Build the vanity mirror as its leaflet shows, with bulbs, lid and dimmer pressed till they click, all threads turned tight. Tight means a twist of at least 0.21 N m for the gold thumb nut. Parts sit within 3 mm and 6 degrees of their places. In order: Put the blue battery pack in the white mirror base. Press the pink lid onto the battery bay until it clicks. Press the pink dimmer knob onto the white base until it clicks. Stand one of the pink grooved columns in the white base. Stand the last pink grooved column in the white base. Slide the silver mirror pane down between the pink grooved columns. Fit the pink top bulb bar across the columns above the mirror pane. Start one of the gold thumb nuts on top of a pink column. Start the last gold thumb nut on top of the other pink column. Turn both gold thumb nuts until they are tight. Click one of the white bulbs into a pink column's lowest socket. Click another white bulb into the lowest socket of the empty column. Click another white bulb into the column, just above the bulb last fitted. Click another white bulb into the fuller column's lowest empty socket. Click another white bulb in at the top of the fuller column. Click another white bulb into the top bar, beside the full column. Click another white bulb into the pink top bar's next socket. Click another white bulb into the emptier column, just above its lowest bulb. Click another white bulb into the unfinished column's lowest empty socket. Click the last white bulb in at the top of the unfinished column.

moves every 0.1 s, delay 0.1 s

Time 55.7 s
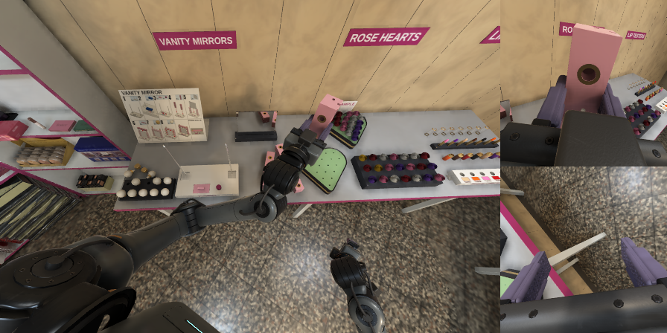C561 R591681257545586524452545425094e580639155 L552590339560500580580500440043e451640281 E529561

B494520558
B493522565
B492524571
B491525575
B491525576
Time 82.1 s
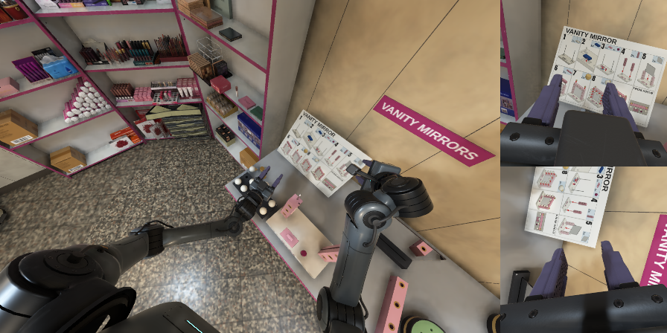C561 R604628317521575563535434567046e558637225 L530667339561500579579500439056e417648265 E529561

R548523489494514521500
R545524484493512520500
R544523480493510519500
R542524476493508518500
R540524473493506516500
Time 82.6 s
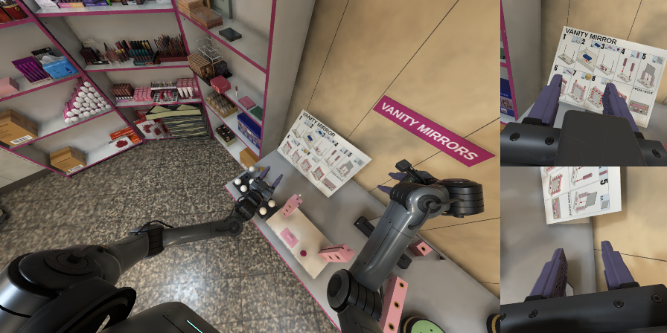C561 R627639310504586551567460562046e569628232 L530667339561500579579500439056e417648265 E529561

R538524470493504514500
R537524468493503513500
R536524467493502511500
R535523466493501510500
R534523464494500509500
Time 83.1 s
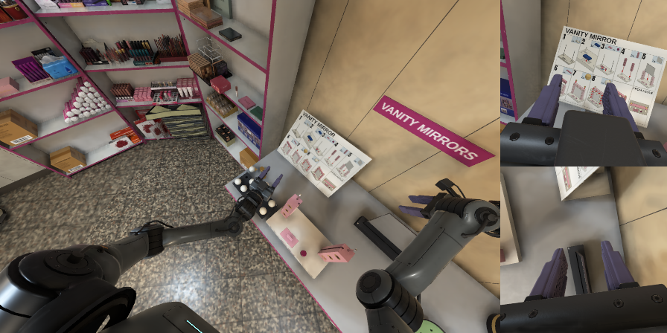C561 R647653292484591539578487561046e584619230 L530667339561500579579500439056e417648265 E529561

R533523464495499507500
R531523466496498506500
R527520471496498505500
R516511483
R505503494499500501500
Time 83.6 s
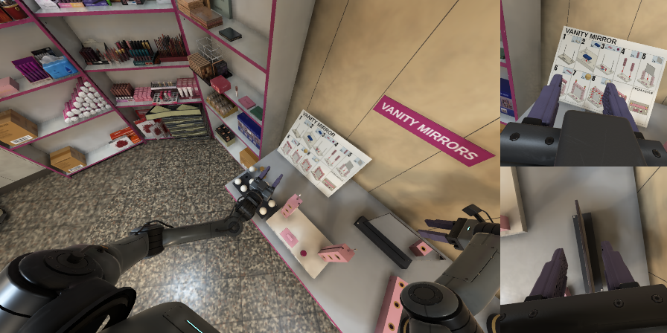C561 R664664274471591531577503564046e599608225 L530667339561500579579500439056e417648265 E529561

R499501500
hold
hold
hold
R499501500
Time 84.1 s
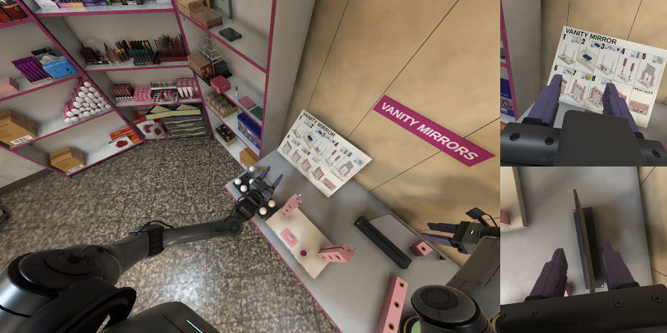C561 R664665274471591531577504564046e599607225 L530667339561500579579500439056e417648265 E529561

R498501500
hold
hold
hold
R501515498500501499488
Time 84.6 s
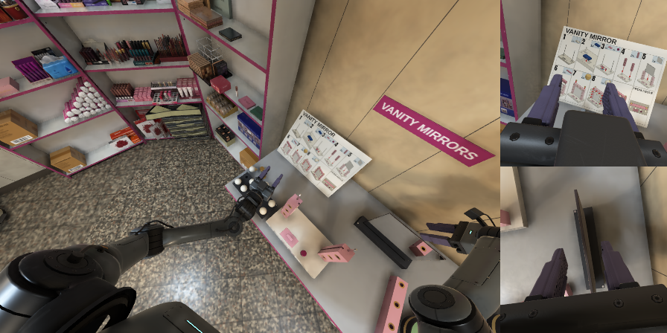C561 R664665274471591531577503563046e599608225 L530667339561500579579500439056e417648265 E529561

R501531497
R498536497
R500530499
R501519500
R500508500
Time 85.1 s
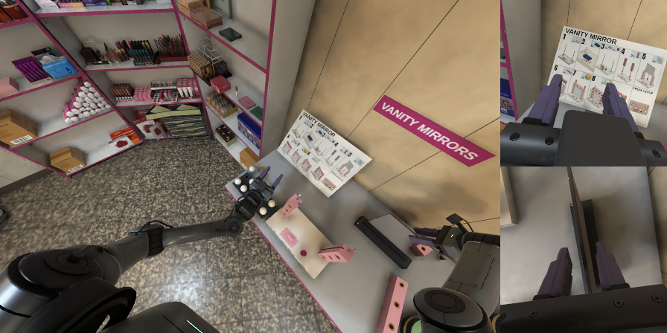C561 R664680273472591531578503563034e600607224 L530667339561500579579500439056e417648265 E529561

hold
hold
hold
R500500500500500500466
R500500500
hold
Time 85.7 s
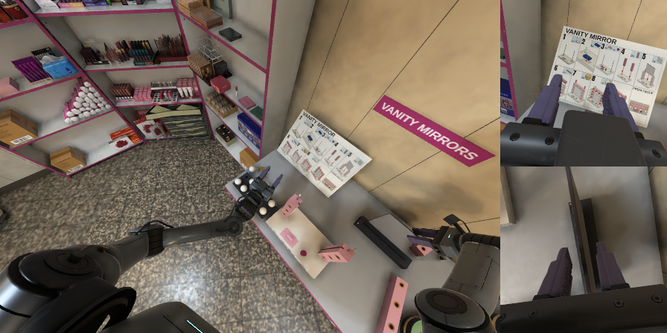C561 R663681273472591531578503563034e600608224 L530667339561500579579500439056e417648265 E529561

hold
hold
hold
hold
hold
R500498500
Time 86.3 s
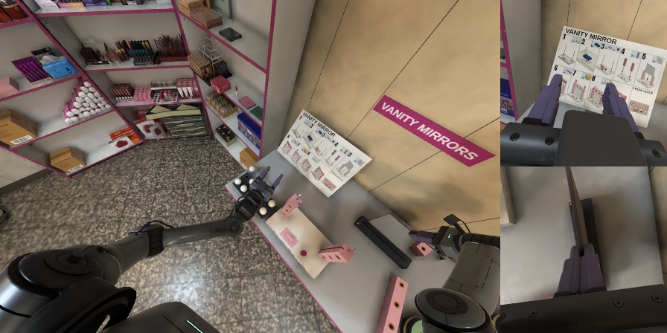C561 R663681273472591531578503563005e600608224 L530667339561500579579500439056e417648265 E529561

R501487500
R501474500
R501468500
R500467501
R496465508500502500500
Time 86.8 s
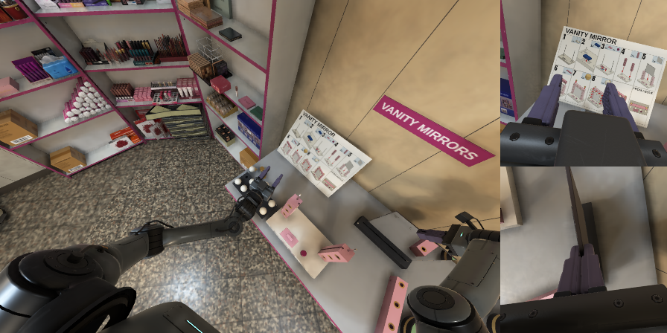C561 R663668273472591531578503563004e598610225 L530667339561500579579500439056e417648265 E529561

R494463516500504500500
R493464523501505500500
R494465527501505499500
R494466529500505499500
R493467530500505499500
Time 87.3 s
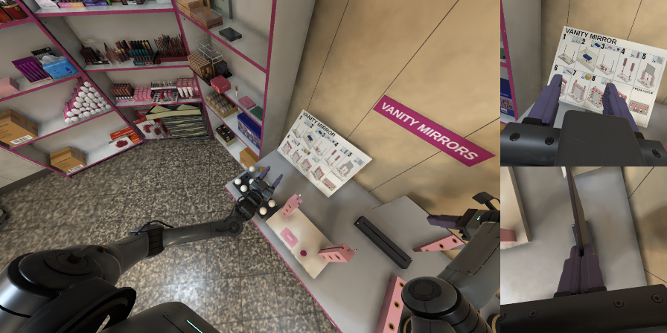C561 R660649286476591533583502556004e596606230 L530667339561500579579500439056e417648265 E529561

R492467530501505500500
R491467529501505500500
R491468525501505500500
R490472520501503500500
R494484511500502500500
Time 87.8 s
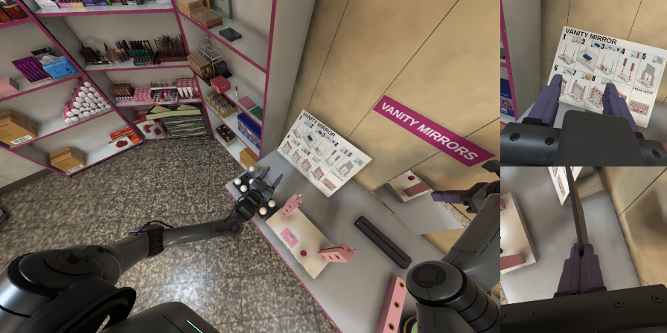C561 R654632300479591536588501548004e594597237 L530667339561500579579500439056e417648265 E529561

R499494504
hold
hold
B499500500
B494498502
B485494507
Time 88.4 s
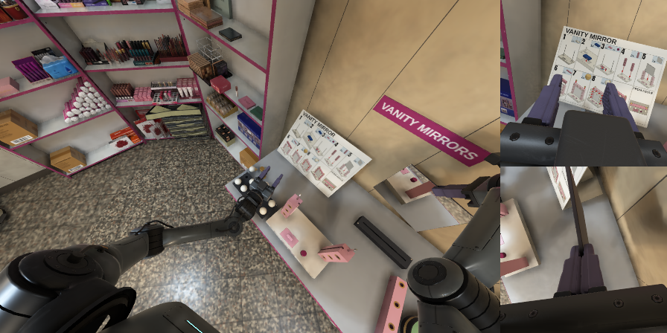C561 R654631301480591536588501547004e594596238 L530667339561500579579500439056e417648265 E529561

R500500498 B475489513
B465485517
B457481521
B451478525
B446475527
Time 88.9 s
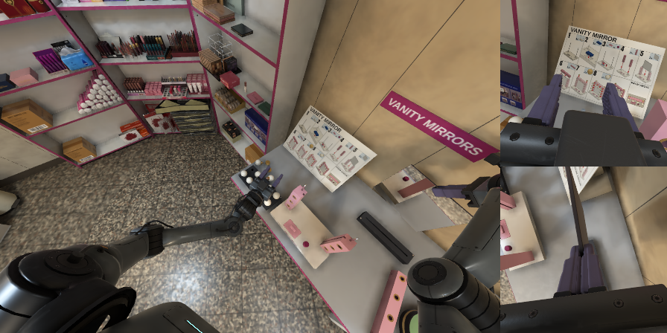C561 R654631301479591536588501547004e593596236 L530667339561500579579500439056e416648261 E529561

B442474529
B440473529
B441473529
B444474528
B448477527
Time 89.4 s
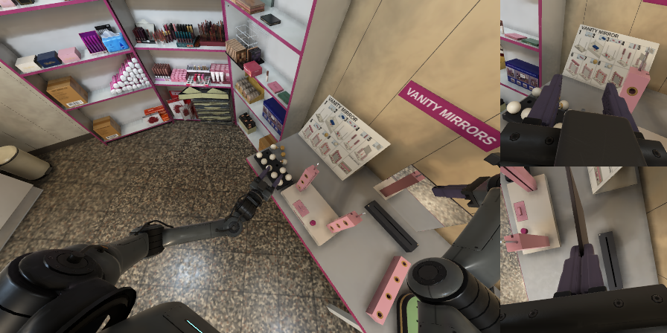C561 R654631301480591536588501547004e593596236 L529668339561500579579500439056e416648261 E529561

R500499501501500500500 B453480524
B460483520
B469486515
B479490510
B489495505
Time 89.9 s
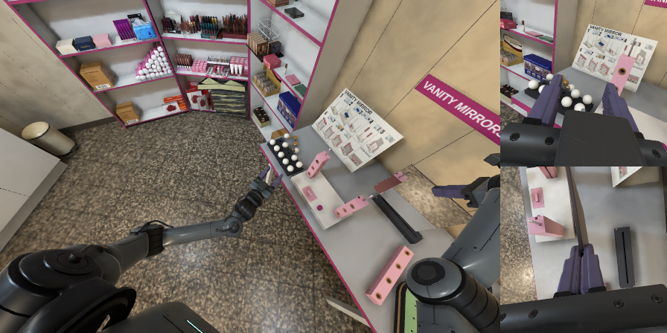C561 R654631301480591537588501547004e594597237 L529668338561500579579500439056e417648264 E529561

hold
hold
hold
hold
hold
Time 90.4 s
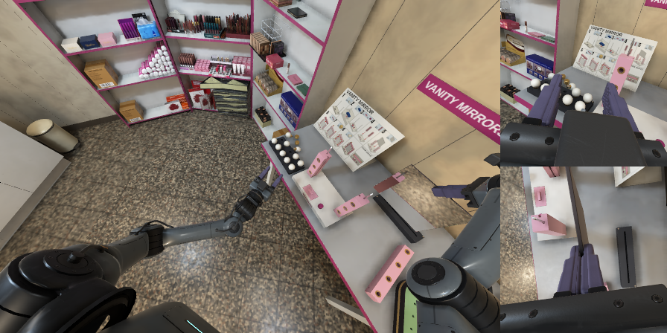C561 R654631301480591537588501547004e594597238 L530667339561500579579500439056e417648265 E529561

hold
R492496511502500494500
R483492521504499489500
R478490527504499487500
R482487527505499486500
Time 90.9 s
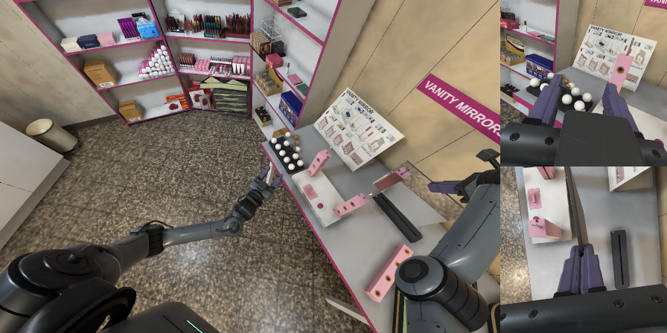C561 R649629307489591540587489548004e587603240 L529667339561500579579500439056e417648265 E529561

R485483528505500486500
R484481528504501488500
R474482527502502497500
R463487524499502507500
R458492521498502511500
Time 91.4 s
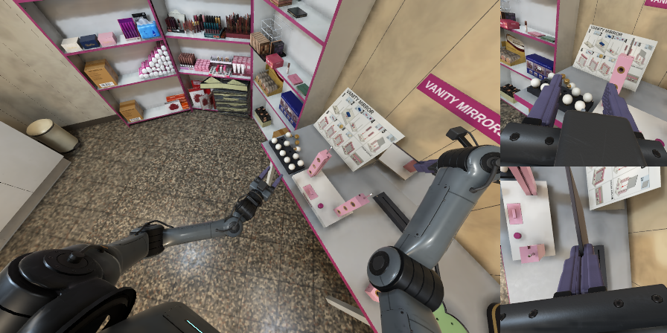C561 R637620322504589545585473545004e579603245 L530667339561500579579500439056e417648265 E529561

R456496520497502511500
R454498520497502511500
R455498519497502510500
R458498518497502509500
R464498516498501508500
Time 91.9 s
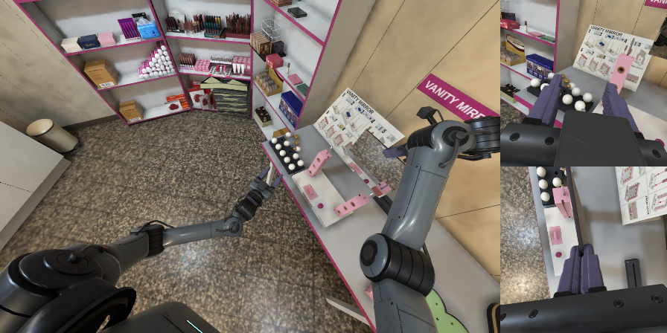C561 R610619334486591539591496542004e572598251 L530667339561500579579500439056e417648265 E529561

R479498509499501505500
hold
R501500500
hold
R500500500
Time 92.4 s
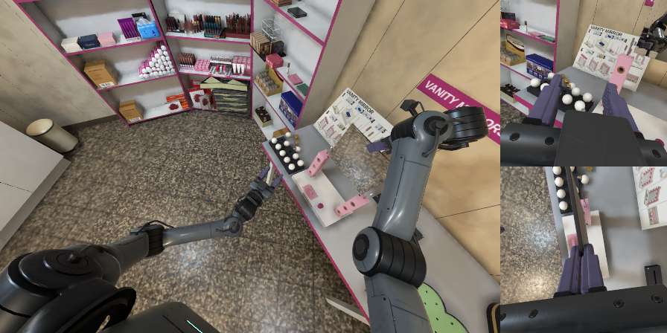C561 R605619336482591539591500541004e569597253 L530667339561500579579500439056e417648265 E529561

R502506500
R503512500
R501513500
R500509501
R501505501
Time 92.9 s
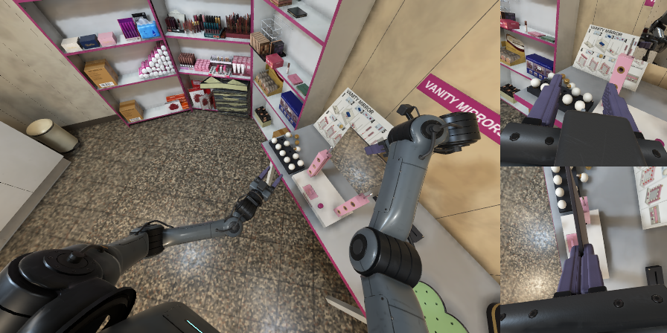C561 R605624336482591539591500541004e568599253 L530667339561500579579500439056e417648265 E529561

R501501500
hold
hold
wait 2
R501499501
R502498501
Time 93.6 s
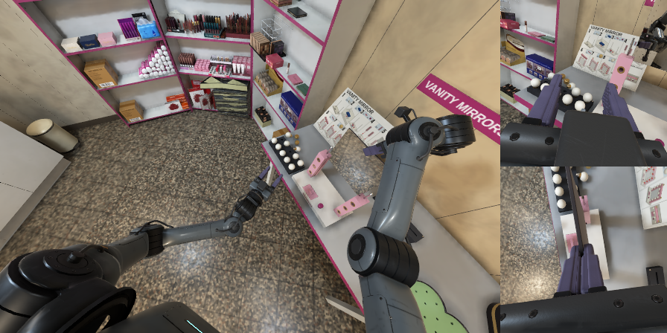C561 R606625337482591538591500541004e568599253 L530667339561500579579500439056e417648265 E529561

R501498501
hold
hold
R501516500
R501534500
R500544500
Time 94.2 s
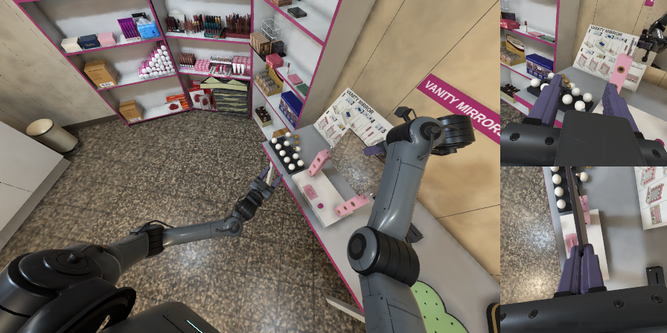C561 R606629337482591538591500541005e566601253 L530667339561500579579500439056e417648265 E529561

R499543501
R500543500
R501543500
R500543500
R500542500
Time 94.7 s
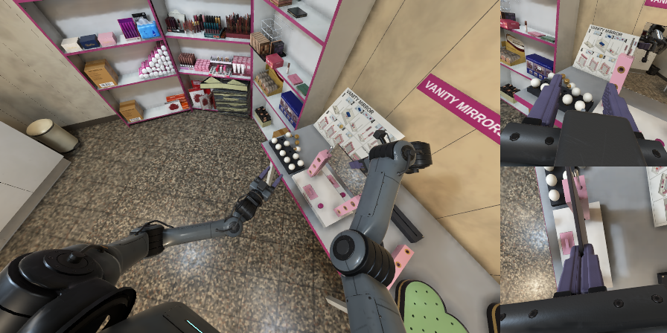C561 R606656337482591539591500542005e560606252 L530667339561500579579500439056e417648265 E529561

R501541500
R501536500
R501523501
R501511500
R501506500
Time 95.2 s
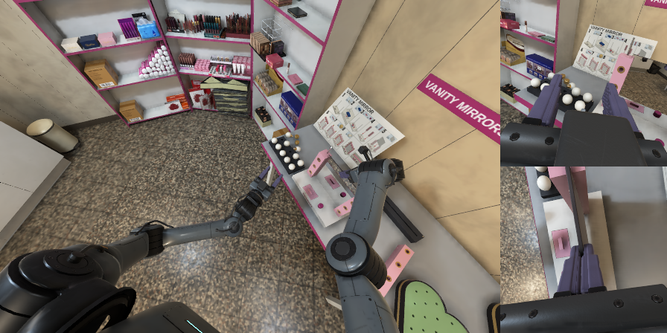C561 R606673337482591538591500541005e560608251 L530667339561500579579500439056e417648265 E529561

R501506500
hold
hold
R501501500500500500513
hold
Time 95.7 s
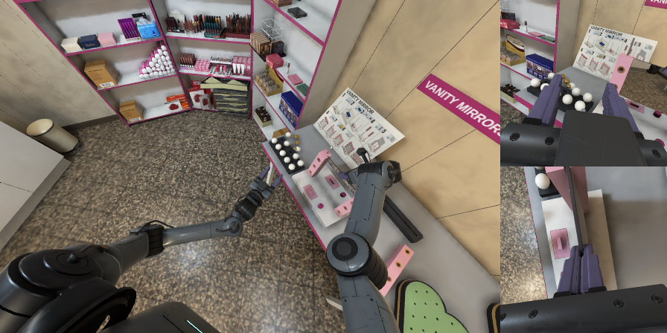C561 R606674337482591538591501542005e560608251 L530668339561500579579500439056e417648265 E529561

hold
R500501500
hold
hold
hold
hold
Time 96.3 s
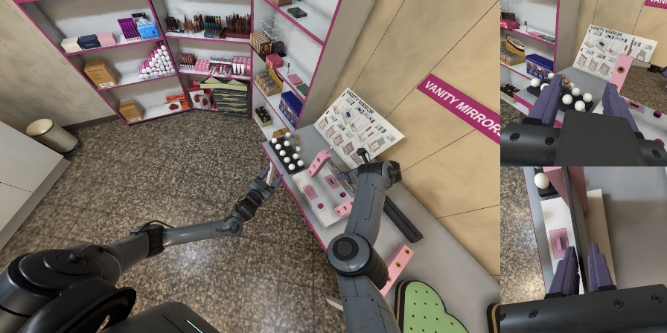C561 R606674337482591538591500542018e560608251 L530667339561500579579500439056e417648265 E529561

R500498499
R503490495
R505480491
R505475490
R507474490500499499540
R522474492499493495540
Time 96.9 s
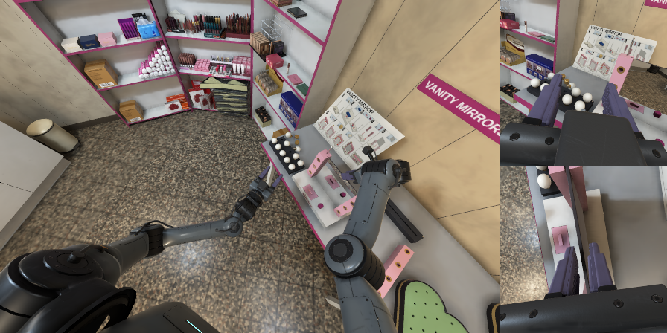C561 R608666333482591539591500542018e559610250 L530667339561500579579500439056e417648265 E529561

R539476493498487491540
R549479487498483489540
R549486479498480489540
R545496470497479489530
R542503464497478489500
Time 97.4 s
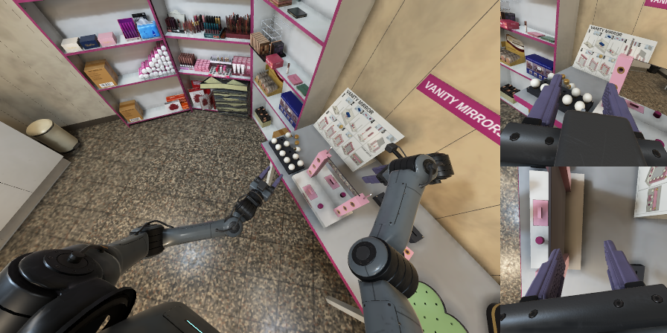C561 R632655323490595530571486569075e576606246 L530667339561500579579500439056e417648265 E529561

R536511459497477489500
R532516456497477490500
R527520455497478492500
R524523455496478493500
R520526454496478493500
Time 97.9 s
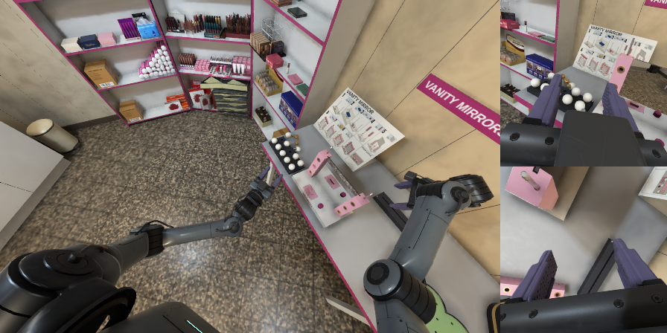C561 R648663301495597522536481591076e583618233 L530667339561500579579500439056e417648265 E529561

R517528454496479494500
R514530454496479495500
R513530455496479495500
R510532456496479496500
R508533456496479497500
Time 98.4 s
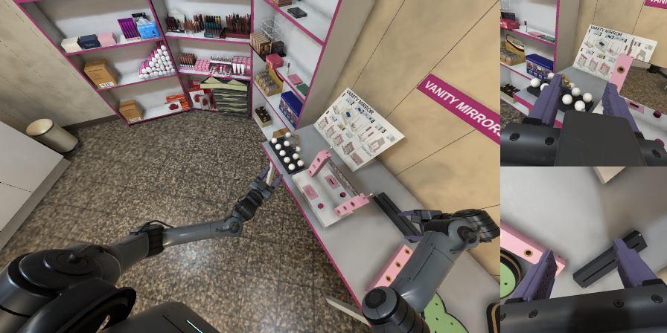C561 R657679276498599513494487599076e583630218 L530667339561500579579500439056e417648265 E529561

R507534456496479497500
R506535456496480497500
R504535457495479497500
R502535458495479498500
R500534461496480499500
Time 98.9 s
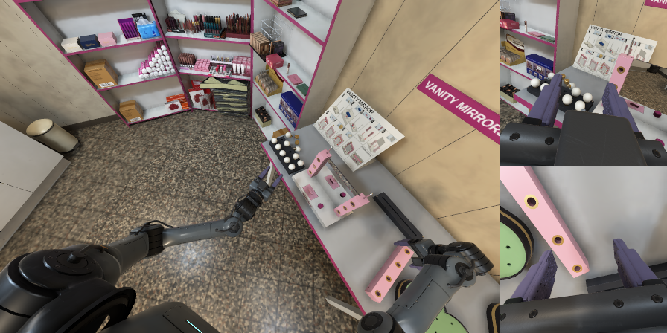C561 R660698252500600504454496589076e581638205 L530667339561500579579500439056e417648265 E529561

R500530467497483499500
R500518481498490500500
R500506494
hold
hold
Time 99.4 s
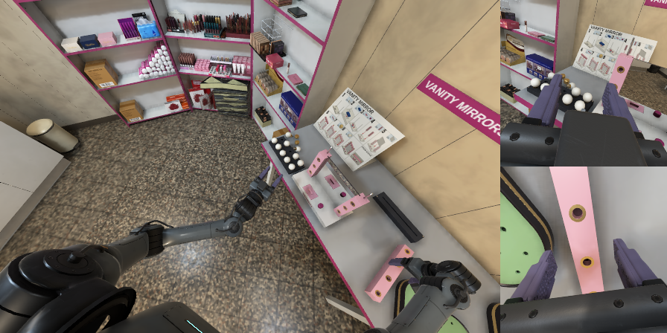C561 R660708241500600500437500578076e580640199 L530667339561500579579500439056e417648265 E529561

R498513499500500499488 L517500490
R498526498 L534500481
R499530497 L541500477
R500526499500501500500 L537500479
R499517501 L523499487
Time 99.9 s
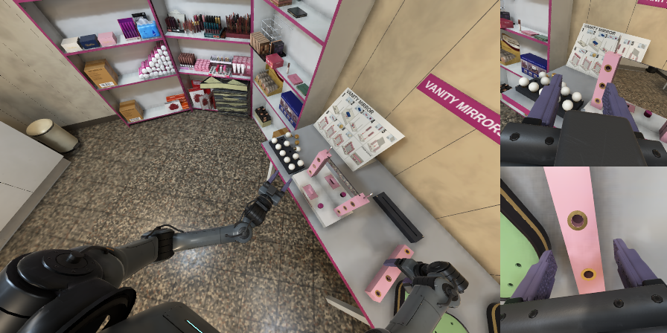C561 R659719240500600500437500578064e582639200 L543668331561500579579500439056e431651260 E529561

R500507500500500500460
R500502501500500500460
R499501500500500500460
R500500500500500500490
R500500500500500500490
